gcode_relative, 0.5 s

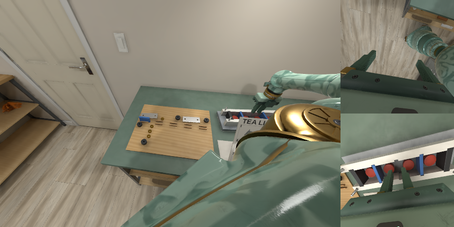R 156 -733 967, 1 0 -100, -63 -78 -1, 23. L 345 291 1196, 0 0 -100, -70 -72 0, 110. Base. Head -37 49. Camera 102 -46 1465, 53 -40 -75, -60 -80 0

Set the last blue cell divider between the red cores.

T2 G91 G1 X0.2 Y0.3 Z-0.1
M100 (base) 26.3 27.5 0.2
